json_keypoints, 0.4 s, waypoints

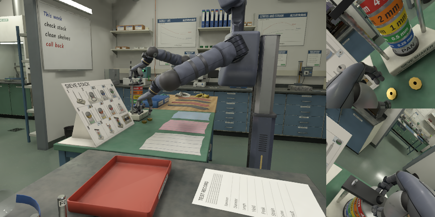R 653 -54 1058, 1 0 -100, 100 -3 1, 27, tips 15 25 125, 24 66 125, 7 66 125, -10 43 56, -22 42 51. L 554 67 887, 0 0 -100, -100 1 0, 45, tips 15 -17 125, 24 -77 126, 6 -77 125, -10 -41 66, -21 -39 59. Base. Camera 117 1311 1150, 25 -95 -18, -97 -25 1
{"right": {"points": [651.4, -54.6, 1177.7, 629.3, -53.6, 1057.4, 675.9, -54.9, 1057.9], "thumb": [14.7, 24.5, 124.6], "index": [23.8, 65.8, 125.2], "middle": [6.6, 66.4, 125.4], "ring": [-9.9, 43.3, 55.6], "little": [-21.8, 42.0, 50.8]}, "left": {"points": [553.9, 67.3, 1007.0, 521.3, 67.4, 887.0, 586.5, 67.0, 887.0], "thumb": [14.9, -16.7, 124.8], "index": [23.6, -76.9, 125.6], "middle": [6.3, -76.9, 125.2], "ring": [-10.1, -40.7, 66.2], "little": [-21.1, -39.4, 59.3]}, "base": [0.0, 0.0, 0.000]}

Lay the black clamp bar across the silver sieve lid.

{"right": {"points": [651.1, -54.6, 1174.0, 628.1, -53.6, 1053.8, 676.6, -55.0, 1054.3], "thumb": [14.7, 22.7, 124.7], "index": [23.8, 67.5, 125.2], "middle": [6.4, 68.0, 125.4], "ring": [-9.7, 42.7, 55.8], "little": [-21.2, 41.3, 51.0]}, "left": {"points": [553.6, 67.1, 1006.9, 521.0, 67.2, 886.9, 586.2, 66.8, 886.9], "thumb": [14.8, -16.8, 124.8], "index": [23.4, -77.1, 125.7], "middle": [6.1, -77.5, 125.1], "ring": [-10.2, -40.7, 65.8], "little": [-21.4, -39.4, 58.6]}}
